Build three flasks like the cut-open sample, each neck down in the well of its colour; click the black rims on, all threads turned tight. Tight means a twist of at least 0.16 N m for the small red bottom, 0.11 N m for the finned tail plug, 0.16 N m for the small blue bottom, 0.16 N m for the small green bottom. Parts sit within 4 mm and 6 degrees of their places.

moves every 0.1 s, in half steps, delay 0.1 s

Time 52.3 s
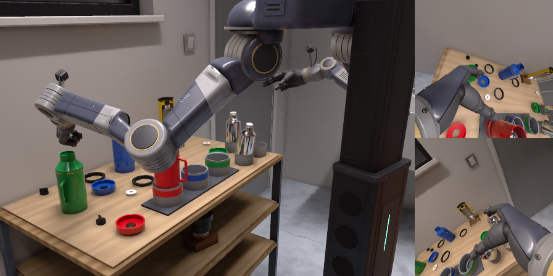C518 R564574630412543479477500597096t515488623i524604625m506606626r490540566l479540559e651584552 L410588520552550569585461464096t515512623i524394624m506394625r490460566l479460559e471570435

B509493500
B521484501
B532477501
B537474501
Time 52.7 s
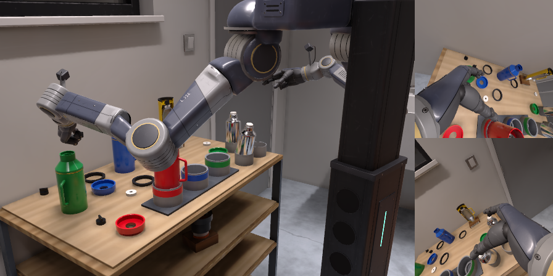C518 R564573635412543479477499597096t515488623i524604625m506606626r490540566l479540559e651584558 L410587525552549569585462464096t515512623i524394624m506394625r490460566l479460559e471570440

B533476501
B522483501
hold
hold
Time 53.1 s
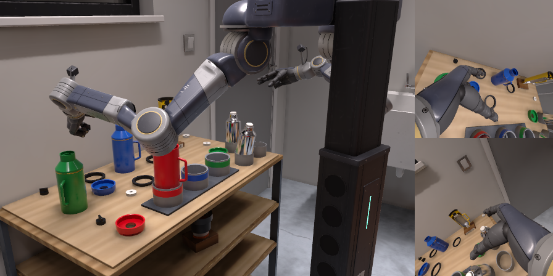C518 R562575655412543478476501597096t515488623i524604625m506606626r490540566l479540559e649584575 L409588545553551568585461464096t515512623i524394624m506394625r490460566l479460559e470570457

hold
hold
hold
hold
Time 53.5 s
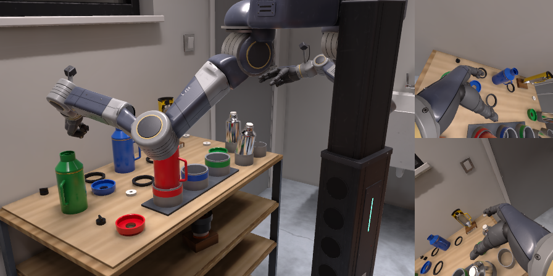C518 R562573650412543479476500597096t515488623i524604625m506606626r490540566l479540559e649584574 L409588540552550569585462464096t515512623i524394624m506394625r490460566l479460559e471570456

hold
hold
hold
L502498494
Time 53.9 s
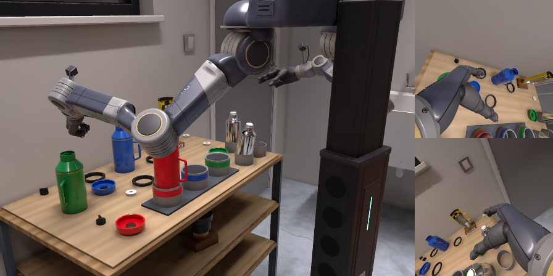C518 R562574652412543479476500597096t515488623i524604625m506606626r490540566l479540559e649584575 L409588542552550569585461464096t515512623i524394624m506394625r490460566l479460559e470570457

R499508502499500502500t500504502i500497501m500495500 L498500499498498499500t500495501i500508501m500505500
R494542515499500509500t500510503m500497500 L491498496490490497500t500488501i500515501m500512500
R489574526498500516500t500525505i499489503m500489501r500500498l500500498 L484498491482482497500t500487501i500514501m500512500
R485592528500500517500t500506501i500499500m500498500r500500501l500499500 L482498487478478497500t500489501i500504500m500512500
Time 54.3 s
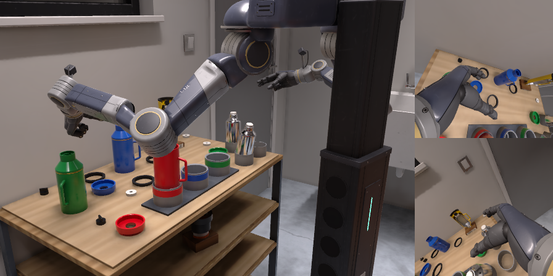C518 R561580654410538478476500597093t515494625i524601626m506603626r490540566l479540559e647586574 L407588541549553569586458471087t515506624i524406626m506402625r490460566l479460559e470569456

R485600528498502516500t501517501i500493501m500491500r500500498l500500499e453528494 L483496486476476495500i500504500m500505500
R486602530498502513500t500487497i500505498m500503499r500500501l500500501e459518505 L486496488475476494500m500505500
R486602530499502509500r500500501e460514515 L488498489473476496500t499498498
R486604530498504506500e462510522 L489498492472476498500t500495500i500505500m500507499r500500499
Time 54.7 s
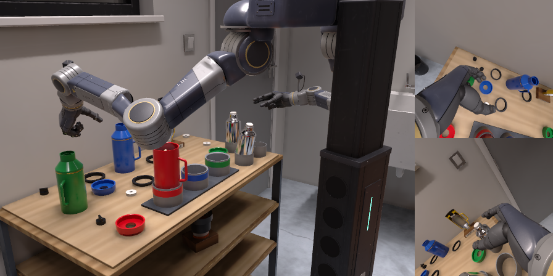C518 R557602661406527478477498597078t515503626i523594628m506598626r490540565l479539559e636593572 L403588538539564566588452495070t515497625i524412626m506410625r490460566l479460559e467563454

R486604530499506504500t500494499i501506498m500502500e465504529 L489498492472476498500t500499500i500500499m500501500r500500501
R486602527500506500500e466500535 L490498490473476496500t500489500i499505500m500505500r500500499
R485598524499506494500e465496539 L490498490474476499500t500501499i500498500m500497500r500500501
R484586518499506492500e467496536 L489500492473476500500i500498500
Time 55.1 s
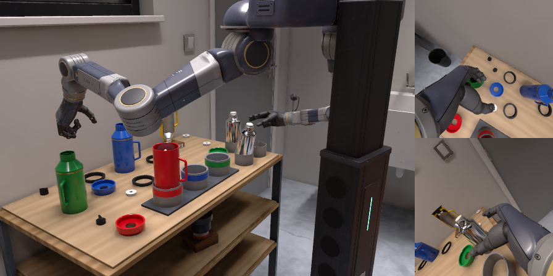C518 R553625668405525481480499598092t515492624i523596627m506601625r490540566l478539559e628594579 L399588536529576558585452522059t515489625i523415625m506415625r490460566l479460559e462556456

R484566513499506492500e470496528 L490500493473476500500
R491536506e482498514 L490500493474476499500t500503500
R500510500501502498500e495498504 L489502492473476500500
L490502493473476500500
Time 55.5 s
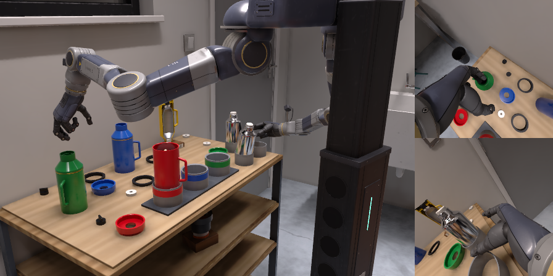C518 R551637670406529484483500599092t515492624i524596627m506601625r490540566l478539559e622593585 L396589534519587545579459546068t515495624i524412625m506412625r490460566l479460559e457549461

L490504493473476500500
L490506493473478503500
L490506493473478503500
L490508493473476503500
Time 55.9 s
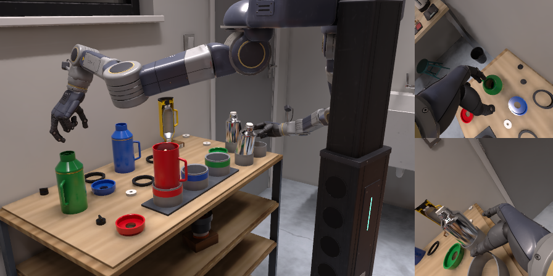C518 R551637670406529484483500599092t515492624i524596627m506601625r490540566l478539559e622593584 L393591532511595529569472567068t515495624i524412625m506412625r490460566l479460559e453543470

L490512493474476506500
L490518493474476506500
L492520494474476506500
L495526497478480507500
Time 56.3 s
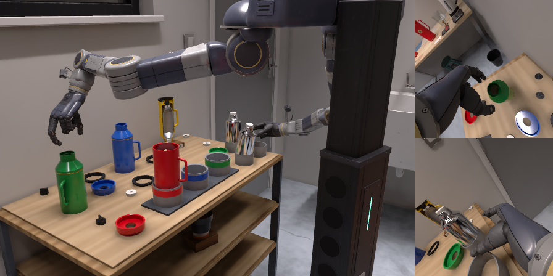C518 R551637670406529484483500599092t515492624i524597627m506601625r490540566l478539559e622593584 L390594530504599513557487581068t515495624i524412625m506412625r490460566l479460559e451541482

L497530498484484506500
L500520497
L502506497497498500500
L502498497
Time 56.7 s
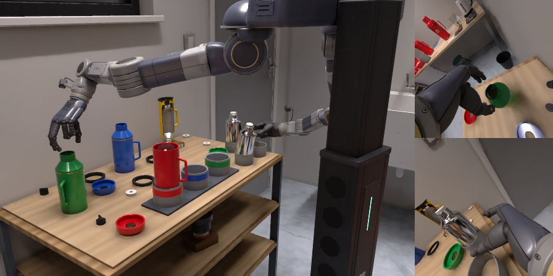C518 R551637670406529484483500599092t515492624i524597627m506601625r490540566l478539559e622593584 L389600530500600500547500588068t515495624i524412625m506412625r490460566l479460559e452542492

hold
hold
hold
R502498501 L503498500
R503498502 L503498500
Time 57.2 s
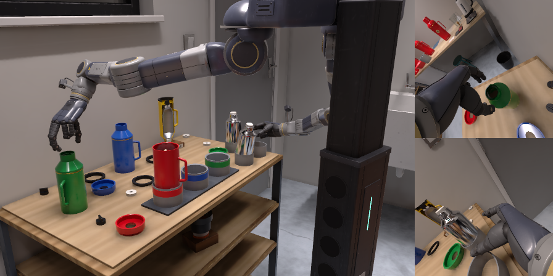C518 R551637670406529484483500599092t515492624i524597627m506601625r490540566l478539559e622593584 L389600529500600500547500588068t515495624i524412625m506412625r490460566l479460559e452542492

hold
hold
R497498498 L501502498e498492506
R479500495 L497522500
